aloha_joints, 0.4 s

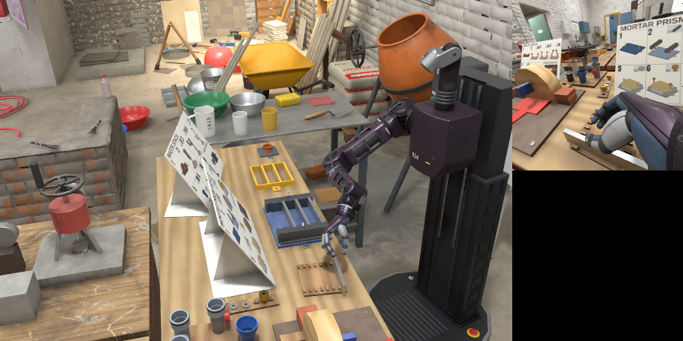R joints 58 11 -72 94 17 -62 112, 557 156 97, 18 71 -69, 97 -24 0, 17, tips 13 24 104, 17 54 105, 3 54 105, -10 55 102, -23 56 92. Torso joints 598. Base. Camera 1220 1140 1031, -34 -81 -48, -91 41 -6
[1.018, 0.196, -1.262, 1.640, 0.299, -1.077, 1.958, 0.21, 0.013, 0.024, 0.104, 0.017, 0.054, 0.105, 0.003, 0.054, 0.105, -0.010, 0.055, 0.102, -0.023, 0.056, 0.092, 0.598, 0.000, 0.000, 0.000]

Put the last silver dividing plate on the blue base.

[0.992, 0.186, -1.268, 1.610, 0.270, -1.048, 1.961, 0.22, 0.013, 0.024, 0.104, 0.018, 0.054, 0.105, 0.003, 0.054, 0.105, -0.010, 0.055, 0.102, -0.023, 0.056, 0.092, 0.598, 0.000, 0.000, 0.000]
